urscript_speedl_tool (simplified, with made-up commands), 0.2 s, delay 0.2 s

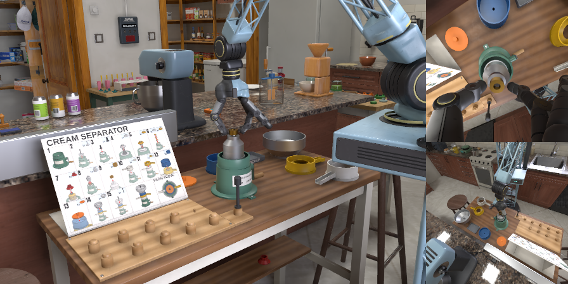R 62 350 1367, 3 100 3, 99 -3 12, 43, tips 0 -34 175, 30 124 158, 0 32 178, -30 120 161. Base. Camera 573, -1 28 96, 100 3 0

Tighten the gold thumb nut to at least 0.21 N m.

speedl(in_tool([0.007, 0.001, 0.004, 0.00, 0.09, -1.85]), a=5)
rq_move(182)
set_thumb([0.000, 0.000, 0.000])
set_index([0.000, 0.000, 0.000])
set_middle([0.000, 0.000, 0.000])
set_ring([0.000, 0.014, -0.008])
set_base([0.000, 0.000, 0.00])
